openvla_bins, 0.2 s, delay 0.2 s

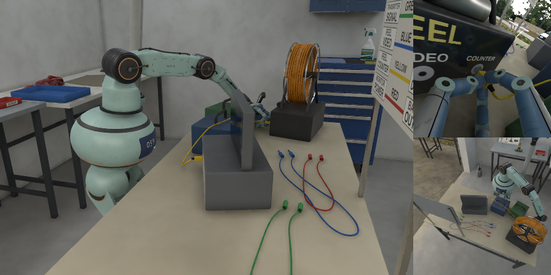R 281 -78 1517, 39 43 -81, -92 23 -32, 3, tips 0 -3 141, 11 6 145, -12 7 145. Base. Camera 493, 0 -94 -34

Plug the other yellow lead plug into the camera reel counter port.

130 128 127 125 127 129 34 128 129 127 130 126 129 127 127 129 128 128 128
